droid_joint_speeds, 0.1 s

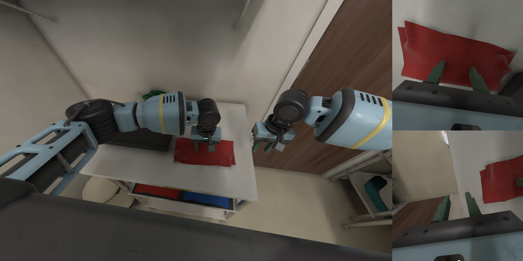R joints 111 43 -95 106 87 -84 62, 481 -195 90, -1 0 -100, -4 100 0, 36. L joints 101 15 -91 88 77 -86 79, 489 20 32, 1 0 -100, -7 100 0, 58. Torso joints 432. Base. Head 8 50. Camera 177 11 518, 64 9 -76, 15 -99 0

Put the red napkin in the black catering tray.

[0.00, 0.00, 0.00, 0.00, 0.00, 0.00, 0.00, 0.67, -0.05, -0.03, -0.02, -0.07, -0.05, 0.04, 0.01, 0.48, 0.000, 0.000, 0.000, 0.00, 0.00, 0.00]
